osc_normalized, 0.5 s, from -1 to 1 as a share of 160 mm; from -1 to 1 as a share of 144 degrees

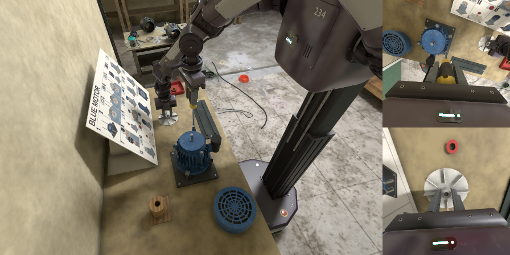R 533 -337 26, 0 1 -100, -100 2 0, 26. L 454 -64 355, 3 0 -100, 18 -98 1, 33. Base. Camera 577 473 821, -14 -65 -75, -97 25 -3

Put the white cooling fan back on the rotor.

[0.000, 0.000, -0.021, -0.002, -0.001, 0.000, 1.00, 0.000, 0.000, 0.000, 0.000, 0.000, 0.000, 1.00, 0.000, 0.000, 0.000]
